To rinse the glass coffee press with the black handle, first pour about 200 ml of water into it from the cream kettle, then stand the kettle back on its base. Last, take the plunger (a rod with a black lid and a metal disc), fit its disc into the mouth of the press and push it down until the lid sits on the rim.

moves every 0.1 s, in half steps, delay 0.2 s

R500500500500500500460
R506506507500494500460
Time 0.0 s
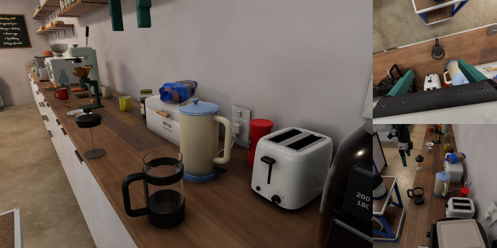C519 R473494368500600500442500582110

R516516517500484500460
R531528528500470500500
R542538540502458502500
R552550552502448502500
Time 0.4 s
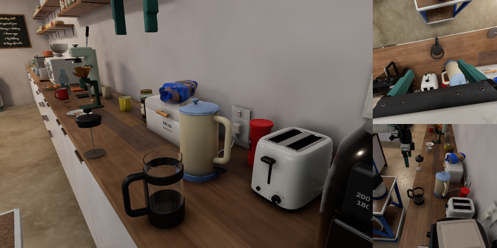C519 R475497371500600500435500576110

R562556558502442502500
R567560561504436501465
R565564564504434499500
R565562564504436499500
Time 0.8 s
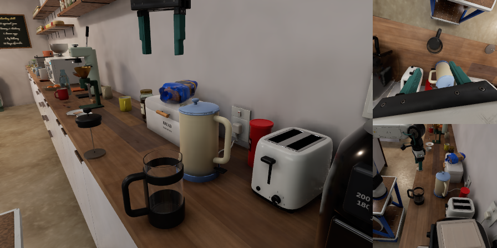C519 R488508382498600501410498544056

R567562563504436499500
R567562563504434499500
R565560564504436499500
R565562564506436499500
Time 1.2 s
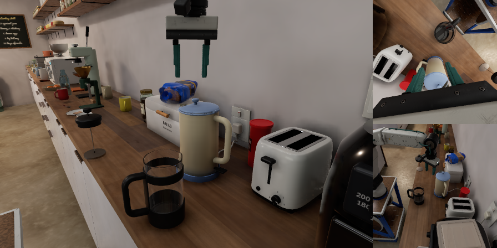C519 R502522396497600502400497494052

R565562562506436499500
R560556557504442499500
R550548549504450499500
R537534537504462499500
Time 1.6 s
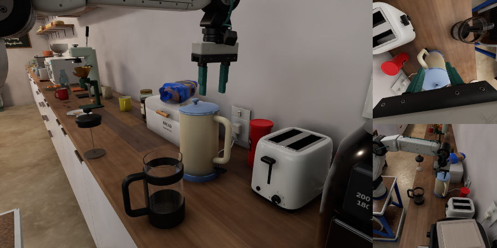C519 R517536410495600504415498448052

R528524525504474499500
R516514515502484498500
hold
R500500500
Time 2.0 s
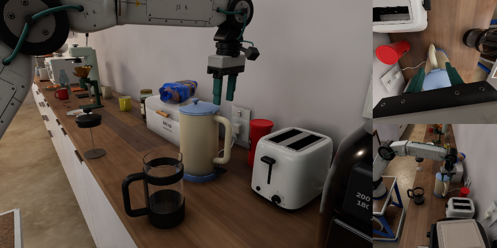C519 R525543417494600505431500427052

hold
R500500500
R498508502
R493522508
R488540511500498500500
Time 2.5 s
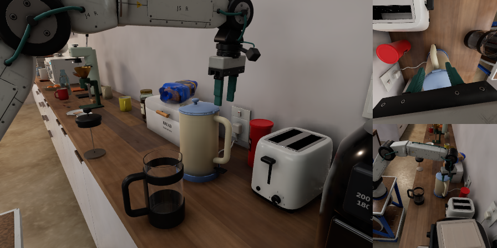C519 R525543418495600504432500427052

R485556514
R488564513
R492564510
R495558505
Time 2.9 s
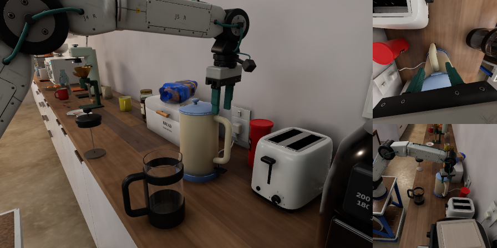C519 R523552420495600504433500426052

R497548503
R498538500
R498530500
R498526500
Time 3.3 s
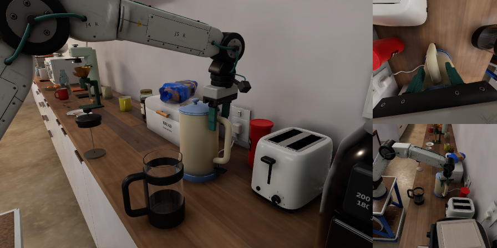C519 R521564421495600504433500426052

R498522502
R498516500
hold
hold
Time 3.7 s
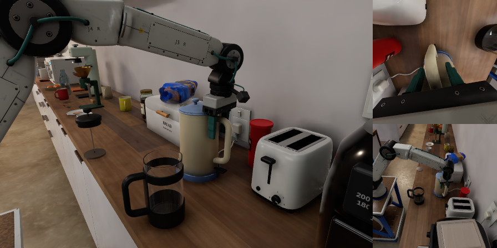C519 R521570422495600504433500426052

R500500500500498500460
R500500500500498500460
R500500500502500500460
R500500500502502500460
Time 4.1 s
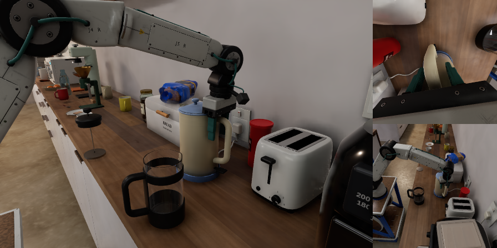C519 R521571422495600504433500426052

R502502500500500500500
hold
hold
hold
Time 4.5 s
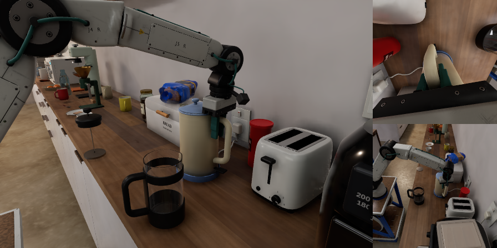C519 R521571422494600505433500425020

hold
hold
R500488500
R500474500502502502500
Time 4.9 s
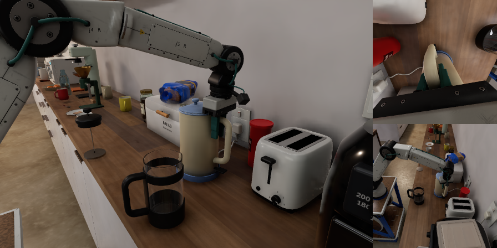C519 R521571422494600505433500425020

R500454500
R498438500505500505500
R499416494
R502410479
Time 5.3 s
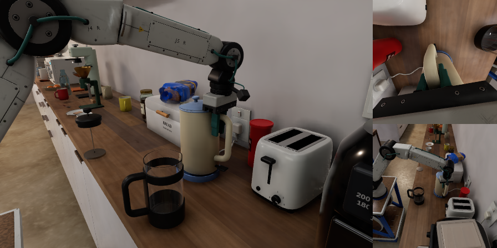C519 R521567421495600504433500426020

R503432450502500500500
R508462425500500498500
R509476410499502496500
R507480408499502496500
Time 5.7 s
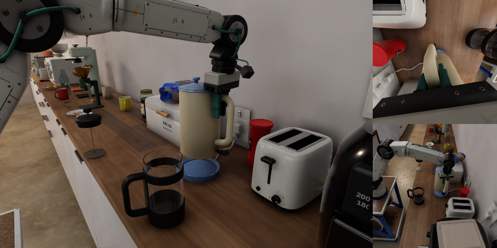C519 R522552416495600504433499425020

R506482407498500498500
R508484408498500500500
R508484408500502498500
R508482406497502497500
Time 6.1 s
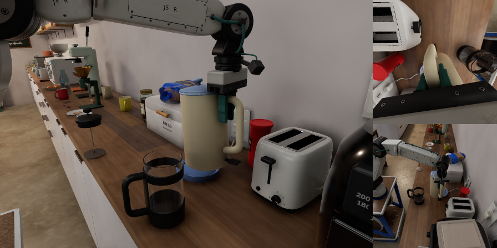C519 R524550396500600500433500426020

R507480408498500498500
R508484408498500500500
R508482408497502497500
R508484408497502497500
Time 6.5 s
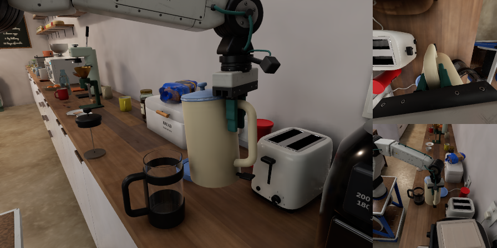C519 R526548375504600496433500426020

R507482408500500498500
R508484408500500498500
R508484414497500497500
R505484421498500498500
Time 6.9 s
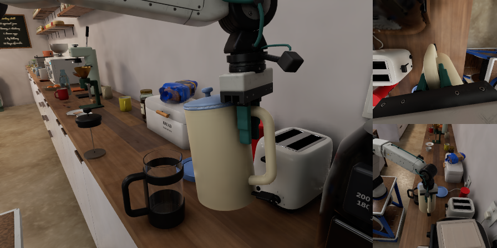C519 R528546354508599492433500426020

R505484439500502500500
R503486458500502500500
R500490482
hold
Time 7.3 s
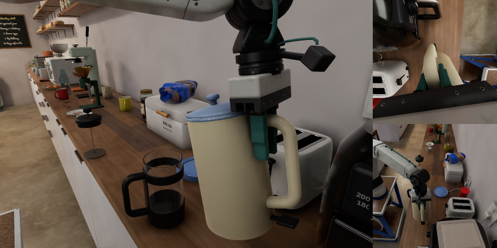C519 R530544337512599489432500426020

R498492502
hold
hold
R493488506500500498500
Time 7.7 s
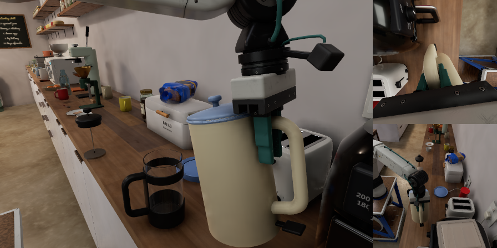C519 R530544334512599488432500427020

R486486511494500493500
R479482517489500486500
R476480522484500483500
R473476524482500482500
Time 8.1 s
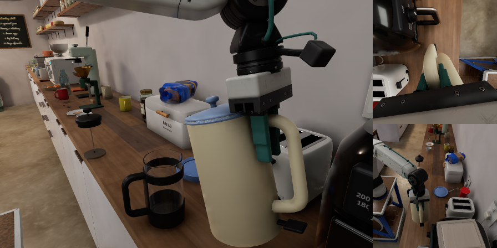C519 R529543335517597485432500427020

R473478524481500480500
R473480524479500478500
R471482525479500478500
R471484525479500478500
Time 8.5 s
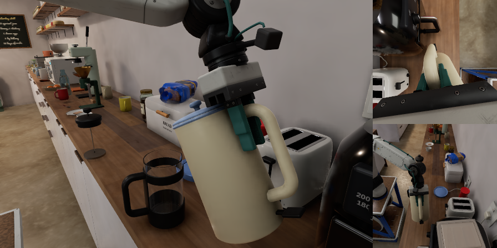C519 R524541340532590470432500427020

R472482522478500476500
R478480521478498476500
R481478516476500477500
R483480514476500477500
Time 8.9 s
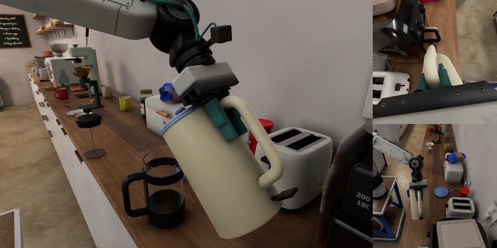C519 R519538345548576456432500427020

R483480514476500475500
R483476516476500473500
R483480516474500473500
R479470517476500473500
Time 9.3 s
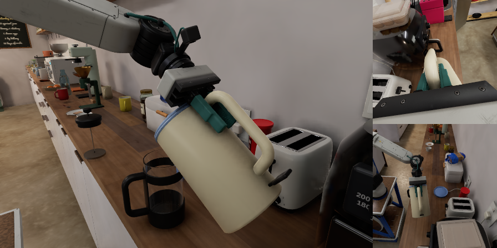C519 R515535348560557444432500426020

R478462519478500474500
R481468516484500481500
R487476513487500487500
R493482506
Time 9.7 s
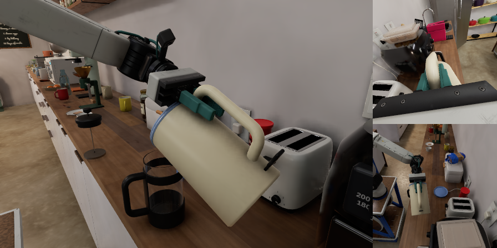C519 R511530352569534436432500427020

R496488501495500495500
hold
hold
R500496500
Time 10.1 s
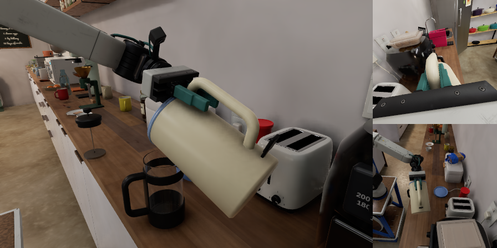C519 R509527354571527435432500426020

hold
hold
hold
hold
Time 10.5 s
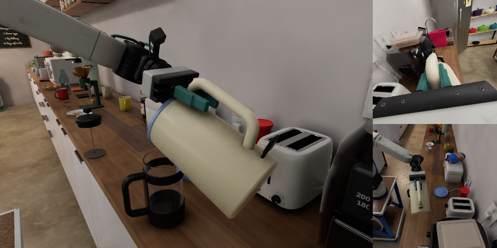C519 R509527354571527435432500426020

hold
hold
hold
hold
